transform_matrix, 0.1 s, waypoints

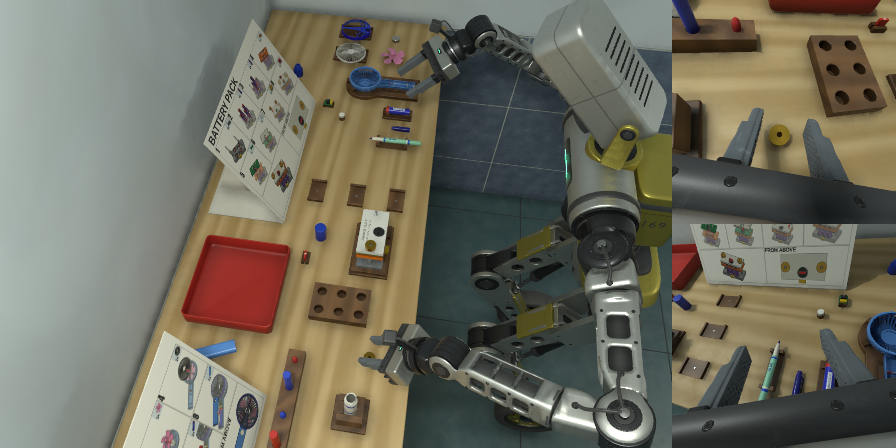R 458 -300 171, 76 31 -57, 38 -93 0, 72. L 453 371 52, 69 -24 -68, -33 -95 0, 42. Base. Camera 428 859 1224, 10 -55 -83, -99 -17 -1
right matrix: 0.531 0.376 0.760 0.458 0.217 -0.926 0.308 -0.300 0.820 0.001 -0.573 0.171; gripper: 0.072
left matrix: 0.646 -0.326 0.690 0.453 -0.224 -0.945 -0.237 0.371 0.730 -0.001 -0.684 0.052; gripper: 0.042
base: 0.000 0.000 0.000

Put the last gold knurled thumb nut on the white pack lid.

right matrix: 0.531 0.376 0.760 0.458 0.217 -0.926 0.308 -0.299 0.820 0.001 -0.573 0.171
left matrix: 0.646 -0.327 0.690 0.452 -0.225 -0.945 -0.238 0.370 0.730 -0.002 -0.684 0.030
